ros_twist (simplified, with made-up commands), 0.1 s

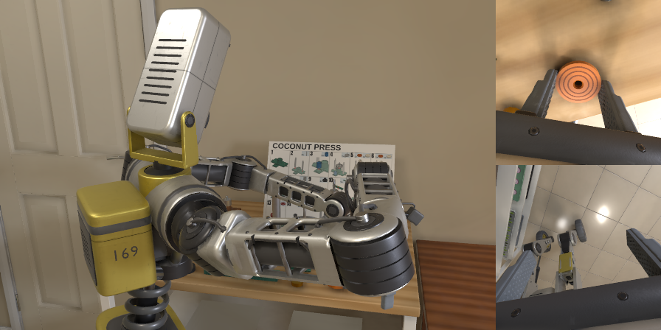R 330 -270 214, 0 0 -100, -7 -100 0, 110. L 494 49 19, 1 0 -100, 29 -96 0, 51. Base. Camera -223 -931 720, 41 86 -30, 90 -44 -3

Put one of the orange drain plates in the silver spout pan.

right_twist: {linear: {x: 0.000, y: 0.000, z: 0.000}, angular: {x: 0.00, y: 0.00, z: 0.00}}
right_gripper: {position: 0.110}
left_twist: {linear: {x: -0.002, y: 0.011, z: 0.192}, angular: {x: 0.00, y: 0.00, z: 0.00}}
left_gripper: {position: 0.047}
cmd_vel: {linear: {x: 0.000, y: 0.000}, angular: {z: 0.00}}
